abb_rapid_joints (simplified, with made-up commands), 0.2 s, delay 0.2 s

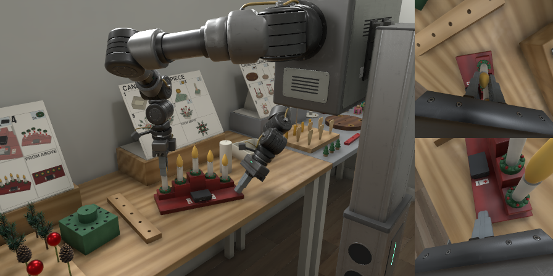R joints 52 12 -125 103 2 -48 73, 326 55 812, 29 55 -78, 88 -48 0, 0. L joints 84 27 -121 92 -56 -6 13, 507 239 899, 0 0 -100, 62 -78 0, 20. Torso joints 881. Base. Camera -339 942 1432, 63 -69 -36, -74 -67 -2
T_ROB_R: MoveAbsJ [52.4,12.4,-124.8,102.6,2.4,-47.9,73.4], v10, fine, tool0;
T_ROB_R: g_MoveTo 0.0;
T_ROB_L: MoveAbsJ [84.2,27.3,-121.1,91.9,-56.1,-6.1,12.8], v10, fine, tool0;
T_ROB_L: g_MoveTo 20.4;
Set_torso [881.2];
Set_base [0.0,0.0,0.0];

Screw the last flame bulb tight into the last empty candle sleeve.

T_ROB_R: MoveAbsJ [52.3,12.2,-124.8,102.0,1.9,-47.6,73.7], v20, fine, tool0;
T_ROB_R: g_MoveTo 0.1;
T_ROB_L: MoveAbsJ [86.0,26.2,-124.6,92.3,-53.6,-5.0,-44.4], v80, fine, tool0;
T_ROB_L: g_MoveTo 0.0;
